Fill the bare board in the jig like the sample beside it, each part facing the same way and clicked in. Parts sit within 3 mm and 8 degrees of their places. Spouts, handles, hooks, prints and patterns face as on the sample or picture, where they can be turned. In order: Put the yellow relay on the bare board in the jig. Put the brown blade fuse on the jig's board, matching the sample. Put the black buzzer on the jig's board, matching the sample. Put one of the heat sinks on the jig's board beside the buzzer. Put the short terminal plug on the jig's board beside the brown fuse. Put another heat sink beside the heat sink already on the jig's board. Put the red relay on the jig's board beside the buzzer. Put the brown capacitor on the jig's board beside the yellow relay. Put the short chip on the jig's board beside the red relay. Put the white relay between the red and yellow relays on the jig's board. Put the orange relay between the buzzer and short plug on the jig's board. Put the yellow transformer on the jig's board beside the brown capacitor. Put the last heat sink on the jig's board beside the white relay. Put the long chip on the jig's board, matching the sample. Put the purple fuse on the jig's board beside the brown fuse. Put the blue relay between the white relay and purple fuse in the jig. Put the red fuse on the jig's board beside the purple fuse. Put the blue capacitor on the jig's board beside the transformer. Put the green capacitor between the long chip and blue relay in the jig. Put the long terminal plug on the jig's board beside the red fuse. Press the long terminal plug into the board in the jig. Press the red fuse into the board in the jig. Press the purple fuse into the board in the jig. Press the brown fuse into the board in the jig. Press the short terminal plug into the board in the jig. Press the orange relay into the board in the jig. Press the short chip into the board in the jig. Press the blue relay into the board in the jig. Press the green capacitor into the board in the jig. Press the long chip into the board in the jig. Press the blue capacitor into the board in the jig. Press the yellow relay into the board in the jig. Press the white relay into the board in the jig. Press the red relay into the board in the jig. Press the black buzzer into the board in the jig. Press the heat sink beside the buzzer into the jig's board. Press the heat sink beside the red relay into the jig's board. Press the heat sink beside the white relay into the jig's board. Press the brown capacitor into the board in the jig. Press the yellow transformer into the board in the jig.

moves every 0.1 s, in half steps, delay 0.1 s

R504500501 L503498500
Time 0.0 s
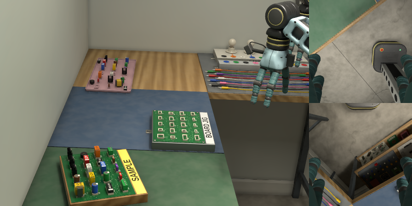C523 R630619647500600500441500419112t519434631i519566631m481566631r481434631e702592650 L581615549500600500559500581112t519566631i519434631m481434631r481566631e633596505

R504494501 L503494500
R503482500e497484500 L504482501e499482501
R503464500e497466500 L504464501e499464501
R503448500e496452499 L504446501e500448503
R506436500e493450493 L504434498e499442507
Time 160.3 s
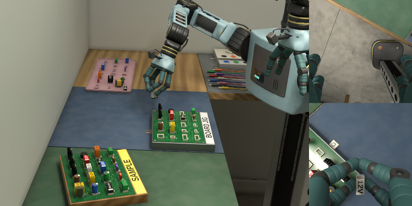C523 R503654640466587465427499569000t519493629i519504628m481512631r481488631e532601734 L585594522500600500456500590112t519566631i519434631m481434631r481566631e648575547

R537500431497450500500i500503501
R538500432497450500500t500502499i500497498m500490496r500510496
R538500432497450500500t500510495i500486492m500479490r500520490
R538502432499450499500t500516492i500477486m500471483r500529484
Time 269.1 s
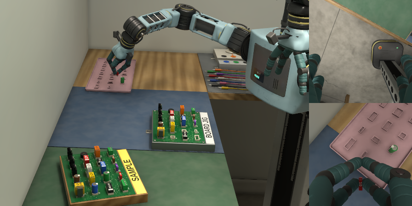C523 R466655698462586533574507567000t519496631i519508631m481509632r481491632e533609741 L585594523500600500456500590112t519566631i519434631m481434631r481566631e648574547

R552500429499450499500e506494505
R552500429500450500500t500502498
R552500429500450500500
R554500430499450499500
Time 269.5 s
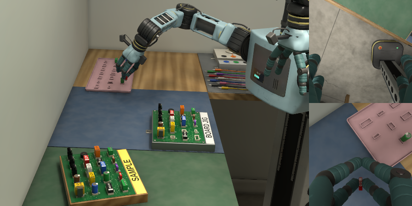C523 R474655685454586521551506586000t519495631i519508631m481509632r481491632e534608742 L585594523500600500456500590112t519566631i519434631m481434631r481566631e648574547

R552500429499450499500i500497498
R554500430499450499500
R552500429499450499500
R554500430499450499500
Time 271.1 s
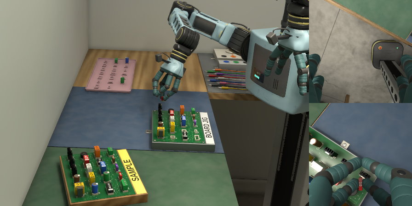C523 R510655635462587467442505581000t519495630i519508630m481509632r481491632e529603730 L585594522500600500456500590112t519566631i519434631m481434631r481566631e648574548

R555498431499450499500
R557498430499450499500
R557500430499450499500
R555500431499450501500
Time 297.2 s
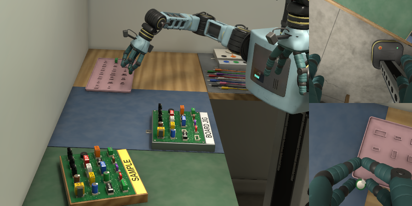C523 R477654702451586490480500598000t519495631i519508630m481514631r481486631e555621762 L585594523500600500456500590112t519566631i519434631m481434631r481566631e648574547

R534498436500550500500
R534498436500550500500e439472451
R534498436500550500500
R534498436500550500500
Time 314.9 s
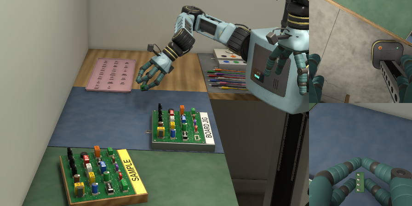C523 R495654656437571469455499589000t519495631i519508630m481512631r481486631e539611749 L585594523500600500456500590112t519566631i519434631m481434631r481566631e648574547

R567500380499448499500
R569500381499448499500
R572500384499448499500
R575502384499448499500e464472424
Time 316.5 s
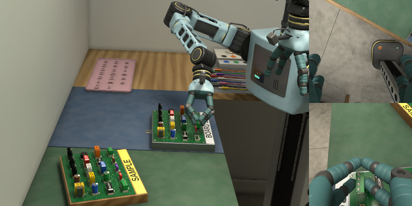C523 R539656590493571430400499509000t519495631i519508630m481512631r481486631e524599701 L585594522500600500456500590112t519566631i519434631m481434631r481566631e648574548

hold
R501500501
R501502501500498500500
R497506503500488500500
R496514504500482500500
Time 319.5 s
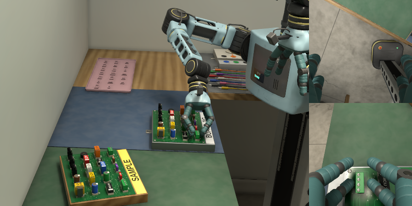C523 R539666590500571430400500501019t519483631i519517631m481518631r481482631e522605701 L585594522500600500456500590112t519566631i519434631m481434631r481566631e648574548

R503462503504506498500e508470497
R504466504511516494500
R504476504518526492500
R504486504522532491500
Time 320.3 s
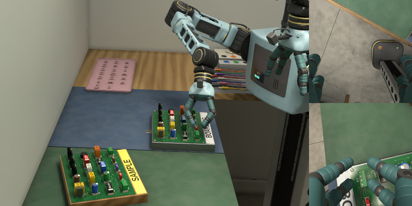C523 R539660591490583445404507527019t519483631i519517631m481518631r481482631e526596693 L585594522500600500456500590112t519566631i519434631m481434631r481566631e648574547

R502496504519536482500
R502496504520536481500
R502496504519534479500
R502496504516534480500
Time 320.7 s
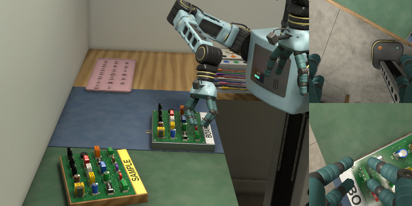C523 R540659592489590458413512548019t519483631i519517631m481518631r481482631e528594688 L585594522500600500456500590112t519566631i519434631m481434631r481566631e648574548

R502496507515534478500
R502496507515536478500
R500496506513534477500
R497496506512534478500
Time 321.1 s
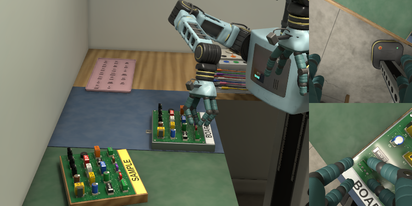C523 R540659593493594467425517564019t519483631i519517631m481518631r481482631e528595685 L585594522500600500456500590112t519566631i519434631m481434631r481566631e648574548

R499498504508528483500
R500498506505520486500e503498494
hold
hold
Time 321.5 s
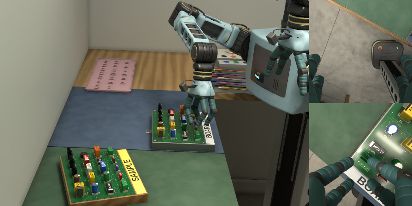C523 R540659593500597474441521578019t519483631i519517631m481518631r481482631e529595683 L585594522500600500456500590112t519566631i519434631m481434631r481566631e648574548

R500498503500502500500
hold
hold
R500500503
hold
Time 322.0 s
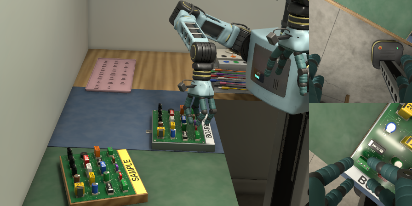C523 R540659593500597474442521579019t519483631i519517631m481518631r481482631e529595683 L585594522500600500456500590112t519566631i519434631m481434631r481566631e648574547

hold
R500500506
R499502507
hold
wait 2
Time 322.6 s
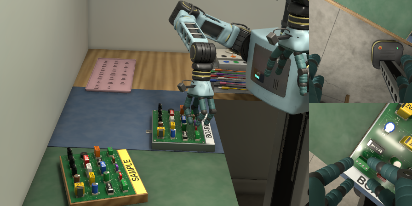C523 R539659594500597474442521579019t519483631i519517631m481518631r481482631e529595684 L585594522500600500456500590112t519566631i519434631m481434631r481566631e648574548

hold
Rt500507501i500499502m500499502r500502502
Rt500522501i500497504m500499506r500501506
Rt500538495i500499508m500495507r500506507
Rt500543487i500492506m500491505r500508505
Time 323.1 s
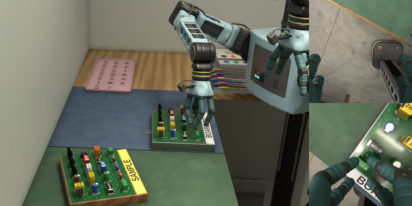C523 R539659594500597474442521579000t519503632i519517636m481517636r481483636e529595683 L585594522500600500456500590112t519566631i519434631m481434631r481566631e648574548

Rt500531486i500494504m500494503r500506503
Rt500524484i500490500m500496501r500504501
Rt500518487i500488499m500496500r500503500
Rt498511492m500498498r500502499
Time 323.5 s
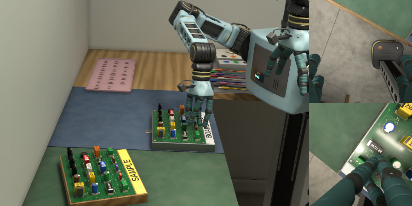C523 R539659594500597474442521579000t519519629i519529641m481511639r481489639e529595683 L585594522500600500456500590112t519566631i519434631m481434631r481566631e648574548

Rt494500498i500483491m500499491r500501492
Rt488489501i500484477m500500479r500499478
Rt487485501i500484469m500504473r500496471
Rt489484501i500491472m500505478
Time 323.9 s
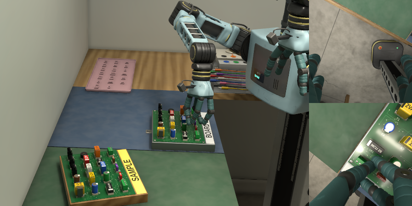C523 R539659594500597474442521579000t508509630i519518626m481508622r481491622e529595683 L585594522500600500456500590112t519566631i519434631m481434631r481566631e648574548

Rt495493499i500497485
Rt497497499i500502495m500503495r500497496
Rt498500500i500502497m500503497r500498497
Ri500500497m500501497r500500496
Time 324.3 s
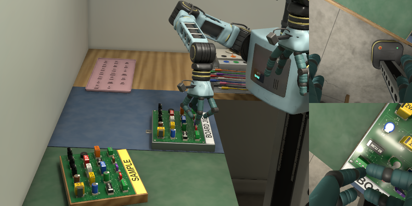C523 R539659594500597474442521579000t503501630i519515610m481513609r481487609e529595683 L585594522500600500456500590112t519566631i519434631m481434631r481566631e648574548

R501498501i500499497m500500496r500500497
Ri500498497
Rt499500500
R501500501t499500501i500499498
R501510501i500499499
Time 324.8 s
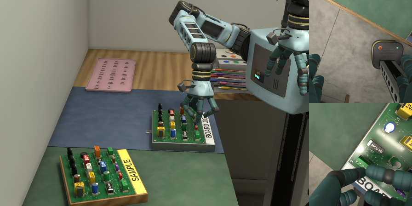C523 R539659594500597474442521579000t502501631i519513606m481513605r481487606e529595683 L585594522500600500456500590112t519566631i519434631m481434631r481566631e648574548

R501520501t499499501
R502528504
R502530504
R500530503499500499500
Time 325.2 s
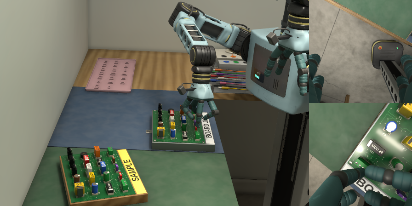C523 R539663594500597474442521579000t501500633i519513606m481513605r481487606e528596683 L585594522500600500456500590112t519566631i519434631m481434631r481566631e648574548

R500528503
R497526503
R496526504
R496528504
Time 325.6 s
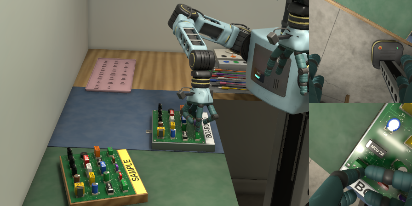C523 R539665594500596473442522578000t501500632i519513606m481513605r481487606e528598683 L585593523500600500456500590112t519566631i519434631m481434631r481566631e648574547

hold
R496526502
Rt500501500
hold
hold
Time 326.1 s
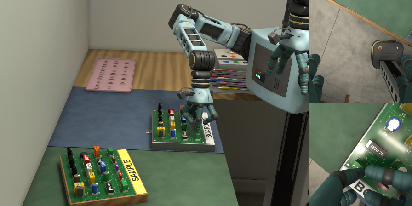C523 R540665594500596472442523578000t501501632i519513606m481513605r481487606e528598683 L586594523500600500456500590112t519566631i519434631m481434631r481566631e647574547

R496508502t501500500
R496494507
R497488530
R499486554
R507488566
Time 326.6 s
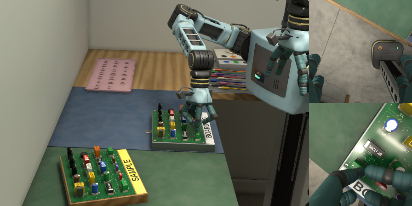C523 R539665596501596474442522579000t502500632i519513606m481513605r481487606e527597687 L584594522500600501456500590112t519566631i519434631m481434631r481566631e647574548

R510494563t499500500
R506504541
R501512520
R499520507
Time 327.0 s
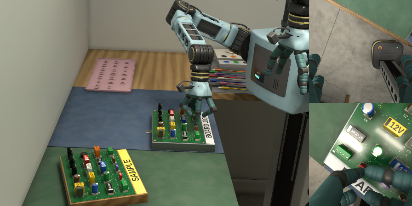C523 R540664605500596473442522579000t501500632i519513606m481513605r481487606e526596693 L585593523500600500456500590112t519566631i519434631m481434631r481566631e648574548

R497524503
R499522504
R499528504
R497528503503500500500
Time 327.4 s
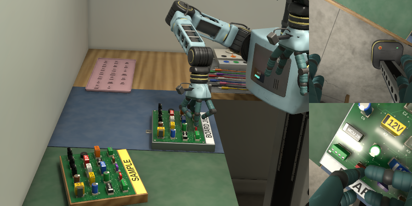C523 R539666605500596473442522578000t501500632i519513606m481513605r481487606e525597694 L585593522500600500456500590112t519566631i519434631m481434631r481566631e648574547

R497528503
hold
hold
R496508504
R498494509
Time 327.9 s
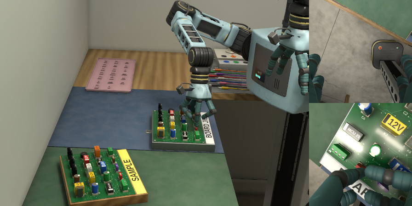C523 R539666605500596472442522578000t501501632i519513606m481513605r481487606e525597694 L586594522500600500456500590112t519566631i519434631m481434631r481566631e647574547

R500488530e502488524
R502488554t501501499e502486545
R507488566t500501500
R508496562
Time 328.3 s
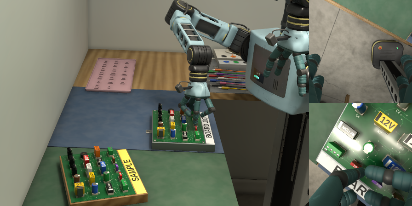C523 R539665610500597474442521579000t501500632i519513606m481513605r481487606e526595700 L584594522500600500456500590112t519566631i519434631m481434631r481566631e648574548

R503510541
R498524520
R497530506
R497530503t500499500
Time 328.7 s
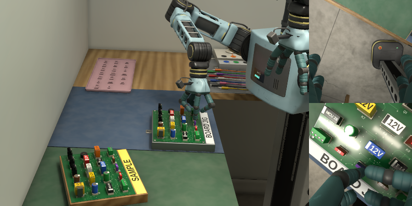C523 R539666617500596473442522578000t501501633i519513606m481513605r481487606e525596705 L585593522500600500456500590112t519566631i519434631m481434631r481566631e648574547

Rt500498500
R496528504t500498500
hold
hold
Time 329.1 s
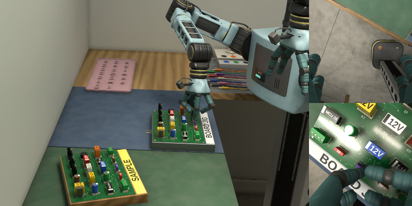C523 R540666617500596472442522578000t501500632i519513606m481513605r481487606e525597705 L586593523500600500456500590112t519566631i519434631m481434631r481566631e648574547

Rt500500501
Rt500501500
R496518502
R496500502t500500501
R496490516
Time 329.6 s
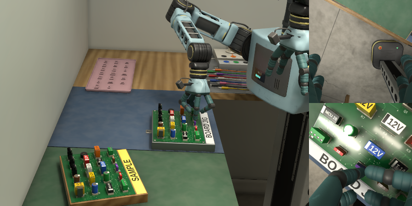C523 R539666617500596473442522578000t501500632i519513606m481513605r481487606e525597705 L585594522500600500456500590112t519566631i519434631m481434631r481566631e647574547

R500488541
R504488561
R508490565t500500499
R505502551
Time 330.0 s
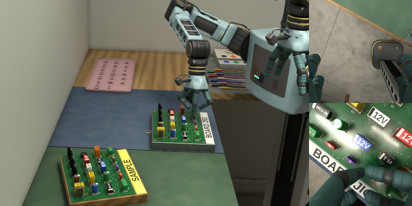C523 R539664625500596474442522579000t501500633i519513606m481513605r481487606e526597714 L585594522500600500456500590112t519566631i519434631m481434631r481566631e648574548

R501520531e502504521
R496530513
R499530504
R499530504
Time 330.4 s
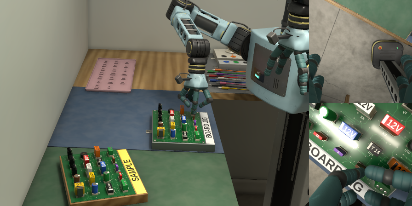C523 R539666628500596473442522578000t501500632i519513606m481513605r481487606e526597717 L585593522500600500456500590112t519566631i519434631m481434631r481566631e648574547

hold
R496528504t500501500
hold
hold
hold
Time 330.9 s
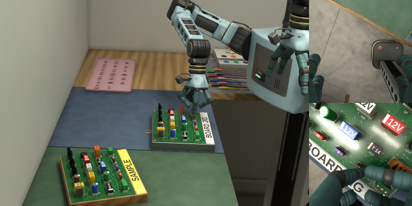C523 R540666628499596472442522578000t501501632i519513606m481513605r481487606e526597717 L586594522500600500456500590112t519566631i519434631m481434631r481566631e648574547

R496504504
R496486504504498498500
R496482510504490498500t500501500
R501482517501480499500
R504488525500470500500t500499500
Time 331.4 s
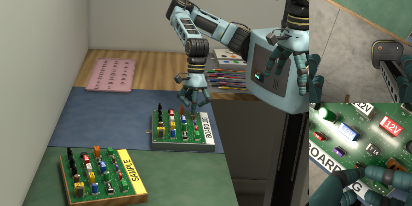C523 R538665629501597474439521577000t501501632i519513606m481513605r481487606e527597719 L584594522500600500456500590112t519566631i519434631m481434631r481566631e648574547

R504496531500464500500
R500500533500460500500
R498500531500460500500
R498500531500460500500
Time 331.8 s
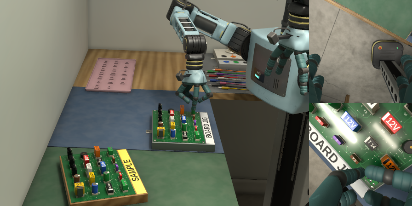C523 R539664634507597475424521562000t501500632i519513606m481513605r481487606e527601724 L585594522500600500456500590112t519566631i519434631m481434631r481566631e648574547

R500500530500460500500
R501500528500466500500
R502500521500474500500
R501502514500484500500
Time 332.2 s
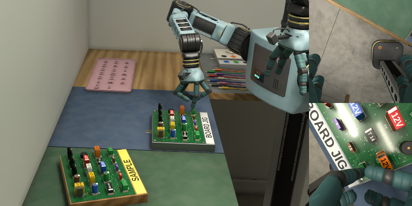C523 R539664639512596477413521543000t501500632i519513606m481513605r481487606e528603728 L585594522500600500456500590112t519566631i519434631m481434631r481566631e648574547

R502504507e503496500
R500506503
R501506501
R500512503
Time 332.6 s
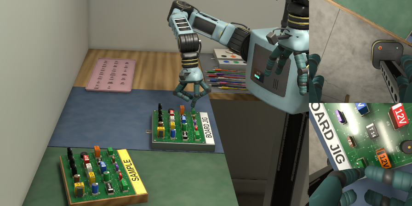C523 R539664640513596477410522539000t501500632i519513606m481513605r481487606e528603729 L585594522500600500456500590112t519566631i519434631m481434631r481566631e648574548

R499520501
R497524503
R497528503t500501500
R496528504t500501500
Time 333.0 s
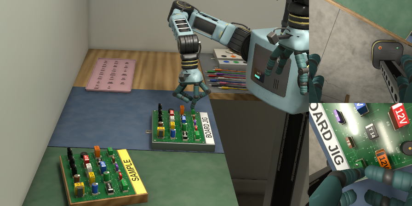C523 R539666640513596477410522539000t502501632i519513606m481513605r481487606e528603729 L585593522500600500456500590112t519566631i519434631m481434631r481566631e648574548

R496528504
hold
hold
R496500504
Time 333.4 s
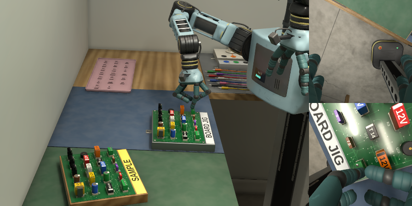C523 R539666640513596476410522538000t502501632i519513606m481513605r481487606e528604729 L586594522500600500456500590112t519566631i519434631m481434631r481566631e647574547

R496476504503502500500
R492470503503510500500t499501500
R490474502501522501500
R490488502501532501500t500499500
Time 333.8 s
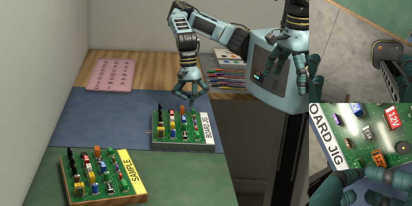C523 R537662640512596477413522544000t501501632i519513606m481513605r481487606e529603729 L584594522500600500456500590112t519566631i519434631m481434631r481566631e647575548

R485496502500536500500t500499500
R480498501500540500500
R477500501500540500500
R477500501500540500500e504488501
